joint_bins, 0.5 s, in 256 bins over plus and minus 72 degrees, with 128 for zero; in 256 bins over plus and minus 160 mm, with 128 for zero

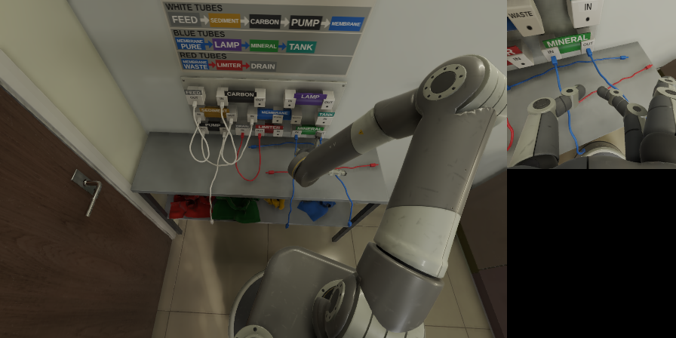R joints 7 57 35 128 58 -71 74, 595 156 950, 72 -7 -69, -4 -100 5, 20, tips 0 -23 176, 30 117 164, 0 20 178, -30 124 157. Torso joints 917. Base. Head 22 60. Camera 2 182 1770, 47 19 -86, 37 -93 0

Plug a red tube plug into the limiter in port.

133 123 127 108 174 153 89 34 128 128 128 128 131 126 128 128 128 128 124 134 127 128 128 128 128 128
